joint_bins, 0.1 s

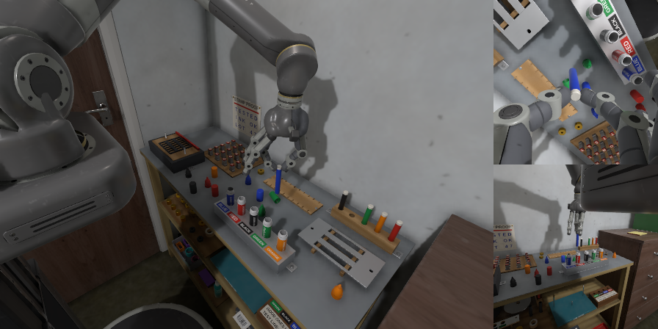R joints -40 59 -64 114 -94 -69 1, 538 -73 205, -3 3 -100, -74 67 4, 8, tips 0 -17 175, 30 94 176, 0 14 177, -30 94 176. Torso joints 913. Base. Camera 80 -430 584, 57 61 -55, 74 -67 2

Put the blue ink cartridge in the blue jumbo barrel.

115 124 125 139 129 131 129 0 128 128 128 128 128 128 128 128 128 128 128 128 128 128 128 128
